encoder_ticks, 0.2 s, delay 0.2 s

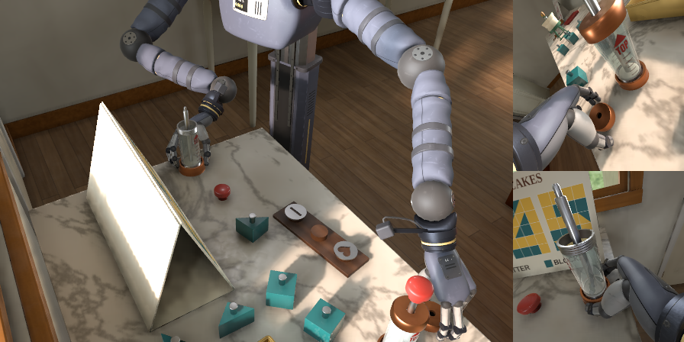R joints 55 9 -103 103 -7 -93 160, 478 94 18, 51 55 -67, 76 -64 5, 59, tips 15 10 125, 24 84 125, 7 84 125, -10 42 56, -22 42 51. L joints 63 70 -86 42 73 -38 43, 504 765 16, 0 0 -100, -56 -83 0, 76, tips 15 -1 124, 23 -92 126, 6 -92 125, -10 -40 66, -22 -39 60. Torso joints 739. Base. Camera 1091 816 787, -59 -48 -65, -63 77 0
2672,2148,874,3220,1963,993,3868,59,15,10,125,24,84,125,7,84,125,-10,42,56,-22,42,51,2763,2839,1074,2531,2884,1614,2538,76,15,-1,124,23,-92,126,6,-92,125,-10,-40,66,-22,-39,60,739,0,0,2048

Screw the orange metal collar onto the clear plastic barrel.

2672,2147,874,3220,1962,992,3869,44,17,39,119,22,67,123,6,69,122,-11,42,56,-22,42,51,2763,2841,1074,2532,2883,1614,2539,65,15,-7,124,23,-88,126,6,-87,125,-10,-40,66,-21,-39,60,739,0,0,2048
